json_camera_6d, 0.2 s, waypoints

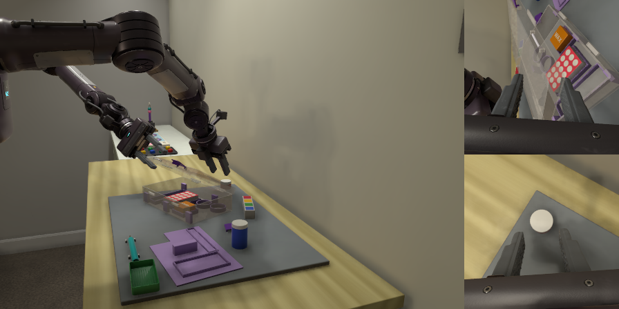R -38 46 1127, 28 74 60, 83 13 -55, 40. L -211 9 1038, 71 59 -39, -59 80 12, 42. Base. Camera 375, 1 -97 -22
{"right": {"position": [-0.038, 0.046, 1.127], "rotation": [0.487, -0.654, 0.579, 0.827, 0.131, -0.547], "gripper": 0.040}, "left": {"position": [-0.211, 0.009, 1.038], "rotation": [-0.377, -0.146, -0.915, -0.592, 0.797, 0.116], "gripper": 0.042}, "base": [0.000, 0.000, 0.000]}

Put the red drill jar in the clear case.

{"right": {"position": [-0.037, 0.048, 1.127], "rotation": [0.487, -0.655, 0.578, 0.826, 0.132, -0.548], "gripper": 0.040}, "left": {"position": [-0.210, 0.009, 1.038], "rotation": [-0.376, -0.148, -0.915, -0.593, 0.797, 0.115], "gripper": 0.042}, "base": [0.000, 0.000, 0.000]}
